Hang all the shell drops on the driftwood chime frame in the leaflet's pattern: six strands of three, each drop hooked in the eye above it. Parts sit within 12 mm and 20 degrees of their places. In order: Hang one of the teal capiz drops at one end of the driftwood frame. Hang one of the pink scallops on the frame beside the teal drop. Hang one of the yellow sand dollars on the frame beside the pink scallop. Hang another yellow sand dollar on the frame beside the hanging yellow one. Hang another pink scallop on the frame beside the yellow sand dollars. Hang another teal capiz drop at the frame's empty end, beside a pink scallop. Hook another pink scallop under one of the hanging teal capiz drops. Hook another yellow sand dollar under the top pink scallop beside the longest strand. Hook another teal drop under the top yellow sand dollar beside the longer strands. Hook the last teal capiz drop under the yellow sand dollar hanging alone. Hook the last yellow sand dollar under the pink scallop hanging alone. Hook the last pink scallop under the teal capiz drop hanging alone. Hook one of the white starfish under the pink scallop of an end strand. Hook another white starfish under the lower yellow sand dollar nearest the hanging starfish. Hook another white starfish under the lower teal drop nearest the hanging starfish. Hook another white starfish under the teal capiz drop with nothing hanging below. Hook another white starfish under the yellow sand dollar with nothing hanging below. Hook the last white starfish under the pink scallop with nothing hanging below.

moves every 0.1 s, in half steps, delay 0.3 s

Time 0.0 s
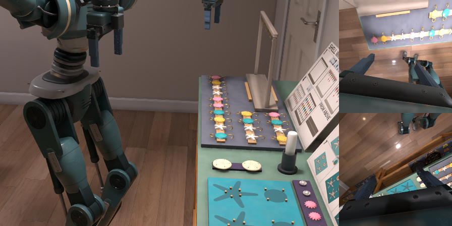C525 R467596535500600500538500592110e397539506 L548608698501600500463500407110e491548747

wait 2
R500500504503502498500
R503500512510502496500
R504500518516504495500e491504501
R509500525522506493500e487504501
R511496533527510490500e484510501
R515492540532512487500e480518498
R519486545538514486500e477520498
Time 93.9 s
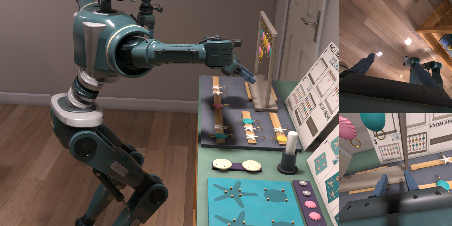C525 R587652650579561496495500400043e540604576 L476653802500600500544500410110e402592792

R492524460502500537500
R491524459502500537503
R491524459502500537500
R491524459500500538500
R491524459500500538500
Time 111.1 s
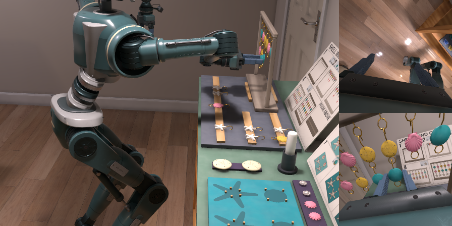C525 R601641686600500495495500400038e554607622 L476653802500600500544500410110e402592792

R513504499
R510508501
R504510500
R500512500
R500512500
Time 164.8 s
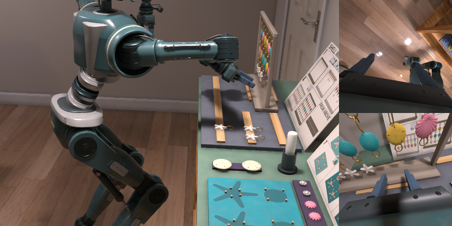C525 R592664674586550496495500400048e553608607 L476653802500600500544500410110e402592792

R485504403501500532500
R486504412501500535503
R489506422501500535500
R492508430502500537500
R492508437502500537500
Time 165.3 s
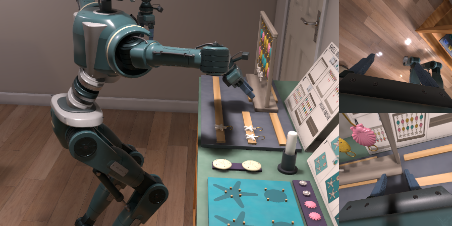C525 R587665646568574497496500400048e540607575 L476653802500600500544500410110e402592792

R492508437502500537500
R490508435501500535500
R490506435501500535503
R490506435500500538500
R490506435500500538504
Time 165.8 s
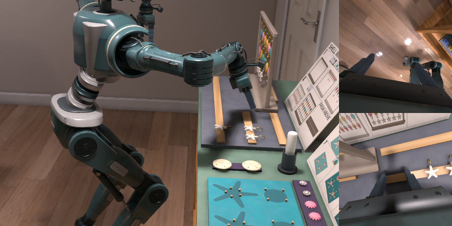C525 R583667624535594499495501400051e526611560 L476653802500600500544500410110e402592792

R490506435501500535500
R491506440499500533505
R493504450501500528500
R496502467500500519500e506494506
R498500482499500510500e501492502
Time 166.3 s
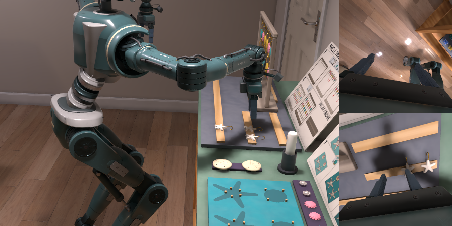C525 R580668608504600501495501400051e523612558 L476653802500600500544500410110e402592792

hold
hold
hold
hold
R500520500
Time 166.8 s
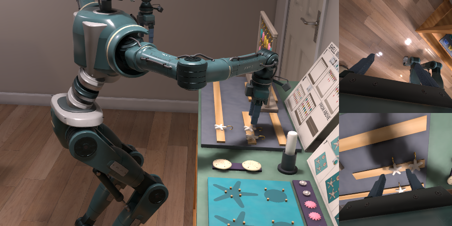C525 R579669601488599501495501400056e524611558 L476653802500600500544500410110e402592792

R498540501500502500500
R498538501
R500528500
R500522500
R500518500
R500510500
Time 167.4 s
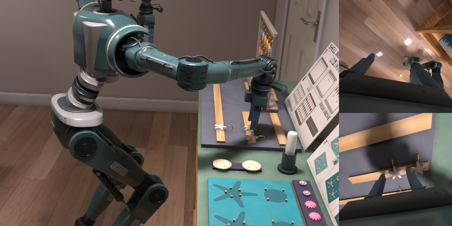C525 R579676601488599501494500400056e524612558 L476653802500600500544500410110e402592792

hold
hold
R500504500500500500480
hold
hold
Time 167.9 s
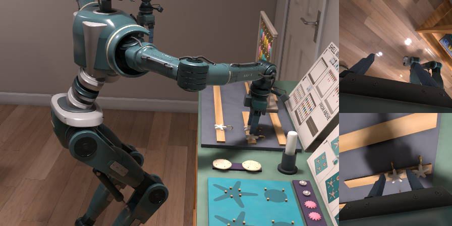C525 R579678601488599501494500400056e524612558 L476653802500600500544500410110e402592792

R500502504503500501500
hold
hold
R500486500500500493492
R498468501499500484500
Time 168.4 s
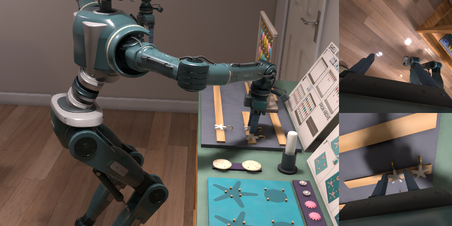C525 R579678601488599500494500400043e524612559 L476653802500600500544500410110e402592792

R500454507499500475500
R502452518499500468500
R506464536499500465500
R509480553499500465500
R511488564498500466500
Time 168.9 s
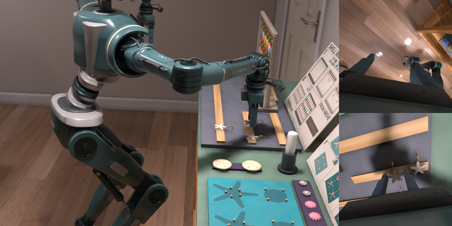C525 R579670603506600500494500400043e519614554 L476653802500600500544500410110e402592792

R511490566498500466500
R511492566499500465500
R509492567499500465500
R508492566499500465500e532484525
R510492565501500467500e538478535
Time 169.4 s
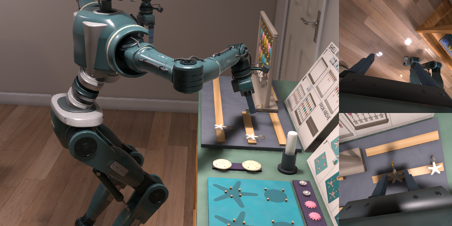C525 R582666619539592497494500400043e522612557 L476653802500600500544500410110e402592792

R511490564498500466500e545482543
R510490565498500466500
R510490569498500466500
R513492574499500465500
R515494585499500465500
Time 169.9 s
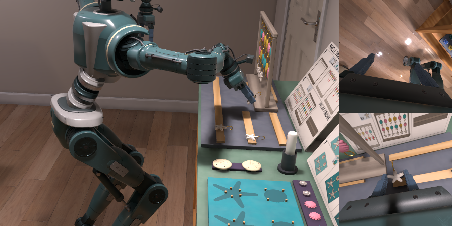C525 R585663636565576496494500400043e531609565 L476653802500600500544500410110e402592792

R518494590498500466500
R520494596498500466500
R521496598499500465500e542512620
R519496599499500465500e530516620
R519494594498500466500e519520613
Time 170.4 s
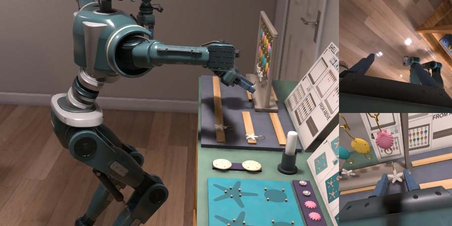C525 R590661661588547495495500400043e550609594 L476653802500600501544500410110e402592792

R523496580499500468500e509520594
R528496560498500471500
R529498531499500479500
R526500508499498491500
R515500498
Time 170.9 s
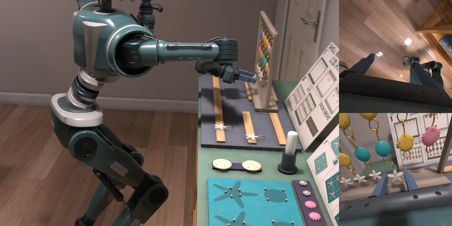C525 R596660684598519495495500400043e554613619 L476653802500600501544500410110e402592792

hold
hold
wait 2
R507500500
R514500500
R516500499
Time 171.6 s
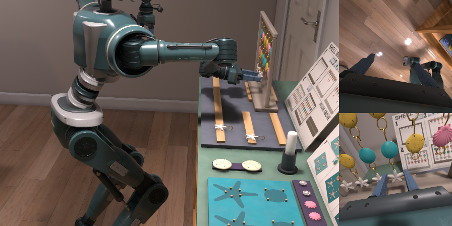C525 R600659686599513496496500400043e554614624 L476653802500600500544500410110e402592792

R518500498
R516502499
R510508501
R503512501
R500512500
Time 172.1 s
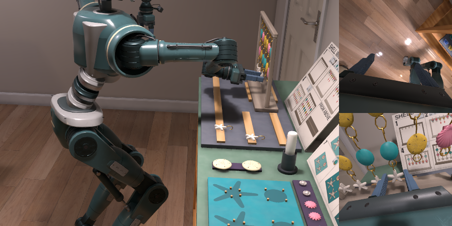C525 R604659686599513495495500400043e554614624 L476653802500600500544500410110e402592792

R500512500
R500510500
hold
hold
hold
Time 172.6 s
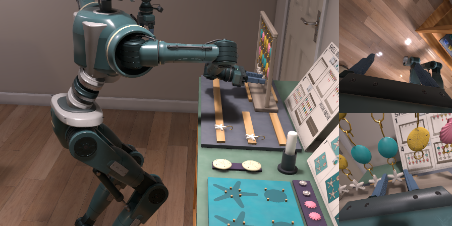C525 R605662686599513495495500400043e554616624 L476653802500600500544500410110e402592792

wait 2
R499502498500500500510
R500502500500500500505
hold
R500498500
hold
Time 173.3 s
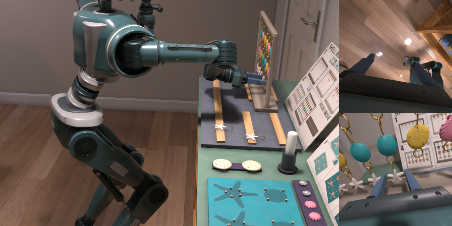C525 R605663686599513496496500400053e554616624 L476653802500600500544500410110e402592792

hold
hold
R484500501501500509500
R467500499502500518500
R457500484501500525500
R455502462501500532500
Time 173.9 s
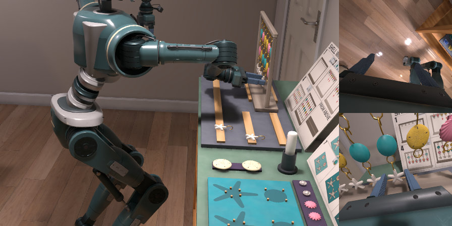C525 R604663686599513495496500400048e554616624 L476653802500600500544500410110e402592792

R463502433502500537500e494468419
R474502413502500537500
R478502401500500538500
R477502399500500538500
R476502400502500537500
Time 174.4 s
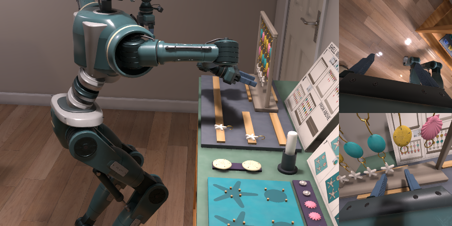C525 R594663675591541496495500400048e553610606 L476653802500600500544500410110e402592792

R474502405502500537500
R471504412502500537500
R467506420502500537503
R460508428502500537500
R454508434502500537500
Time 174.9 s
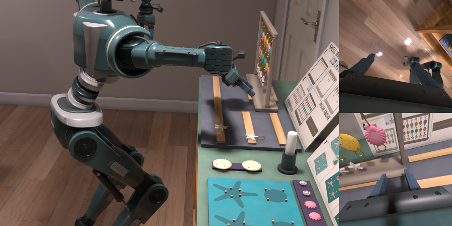C525 R587664648571571497495500400048e539608575 L476653802500600500544500410110e402592792

R454510437500500538500
R454510437500500538500
R454508437501500535500
R454506437501500535503
R454506437500500538500
